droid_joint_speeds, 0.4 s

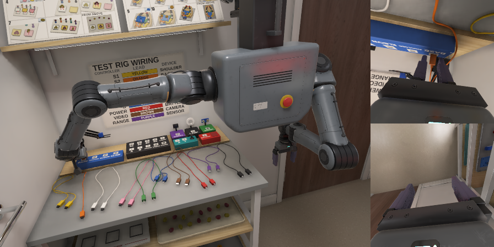R joints -45 -7 7 132 -10 -86 0, 175 -261 691, 0 0 -100, 0 100 0, 94. L joints 56 107 -113 77 20 28 94, 310 783 873, 79 2 -62, -3 100 0, 28. Torso joints 454. Base. Camera -727 391 1431, 90 -13 -41, -19 -98 -10

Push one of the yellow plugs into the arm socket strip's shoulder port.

[0.01, 0.00, 0.00, 0.00, 0.00, 0.00, 0.00, 0.00, -0.42, 0.36, 0.59, 0.22, -0.55, 0.23, -0.20, 0.67, 0.000, 0.000, 0.000, 0.000]
